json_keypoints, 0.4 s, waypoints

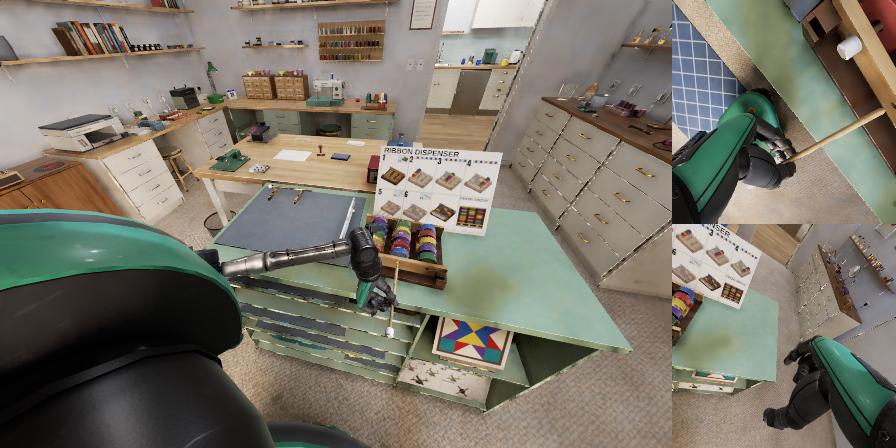R 517 -231 387, -1 0 -100, 100 2 -1, 46, tips 15 5 124, 15 89 126, 7 44 74, -10 40 66, -22 39 60. L 438 132 50, 25 -73 -64, 27 -58 77, 5, tips 15 -35 125, 24 -54 126, 6 -55 125, -10 -41 62, -22 -40 56. Base. Head 36 38. Camera 107 51 595, 61 46 -64, 59 -81 -2
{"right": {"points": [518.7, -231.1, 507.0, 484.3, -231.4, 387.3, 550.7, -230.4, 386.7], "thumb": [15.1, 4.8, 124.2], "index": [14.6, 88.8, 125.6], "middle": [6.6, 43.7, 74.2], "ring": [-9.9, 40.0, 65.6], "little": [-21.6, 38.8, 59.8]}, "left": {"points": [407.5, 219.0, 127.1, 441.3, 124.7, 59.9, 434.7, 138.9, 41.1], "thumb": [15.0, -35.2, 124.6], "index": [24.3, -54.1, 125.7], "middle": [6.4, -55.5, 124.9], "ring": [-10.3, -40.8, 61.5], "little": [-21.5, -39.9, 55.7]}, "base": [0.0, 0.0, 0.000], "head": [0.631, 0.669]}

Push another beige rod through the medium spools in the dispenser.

{"right": {"points": [518.6, -231.1, 507.1, 483.9, -231.4, 387.4, 550.9, -230.3, 386.7], "index": [14.6, 89.4, 125.6], "middle": [6.6, 43.8, 73.6], "little": [-21.4, 38.9, 59.9]}, "left": {"points": [420.0, 223.2, 126.5, 452.1, 129.9, 57.5, 446.8, 141.5, 42.2], "thumb": [15.1, -41.3, 122.7], "index": [23.5, -50.7, 124.5], "middle": [6.2, -53.4, 124.0], "ring": [-10.4, -40.9, 61.5], "little": [-21.1, -39.9, 55.5]}}
